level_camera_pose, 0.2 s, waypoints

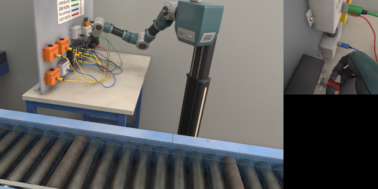R -355 514 1757, -52 82 -23, 12 34 93, 3, tips 16 35 106, 18 61 108, 7 45 63, -10 43 56, -22 42 51. Base. Camera 1486, 4 43 90, 100 -9 0
R411629689448582477512534593003t500500500i500500500m500500500r500500500l500500500 B500500500

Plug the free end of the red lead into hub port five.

R412628689448582477512534593006t500498500i499504500l501499500
